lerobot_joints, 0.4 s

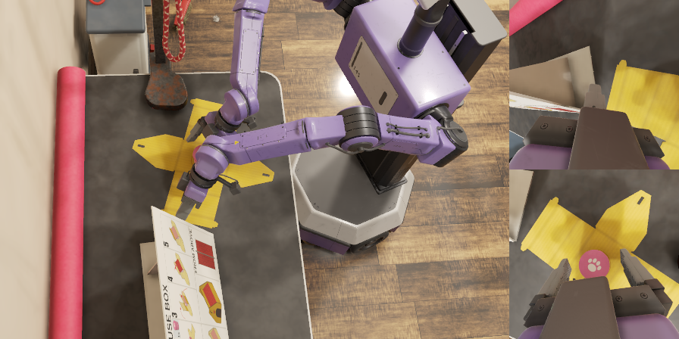R joints 119 18 55 95 -80 -59 89, 604 -36 53, 53 8 -85, 13 -99 -1, 94. L joints 123 -13 13 56 -22 -55 11, 725 117 86, 49 23 -84, -52 -69 -50, 0. Torso joints 588. Base. Camera 947 646 1654, -26 -33 -91, -90 42 10
{"right_j1.pos": 119.1, "right_j2.pos": 18.2, "right_j3.pos": 55.0, "right_j4.pos": 95.1, "right_j5.pos": -80.3, "right_j6.pos": -58.6, "right_j7.pos": 89.0, "right_grip.pos": 100, "left_j1.pos": 123.5, "left_j2.pos": -12.9, "left_j3.pos": 13.4, "left_j4.pos": 55.7, "left_j5.pos": -21.9, "left_j6.pos": -54.8, "left_j7.pos": 11.4, "left_grip.pos": 0, "t1.pos": 588.2, "forward.pos": 0.0, "left.pos": 0.0, "turn_left.pos": 0.0}

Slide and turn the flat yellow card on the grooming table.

{"right_j1.pos": 126.0, "right_j2.pos": 24.1, "right_j3.pos": 54.0, "right_j4.pos": 100.4, "right_j5.pos": -65.7, "right_j6.pos": -66.8, "right_j7.pos": 94.1, "right_grip.pos": 57, "left_j1.pos": 123.5, "left_j2.pos": -12.9, "left_j3.pos": 13.5, "left_j4.pos": 55.6, "left_j5.pos": -21.9, "left_j6.pos": -54.9, "left_j7.pos": 11.4, "left_grip.pos": 0, "t1.pos": 587.8, "forward.pos": 0.0, "left.pos": 0.0, "turn_left.pos": 0.0}
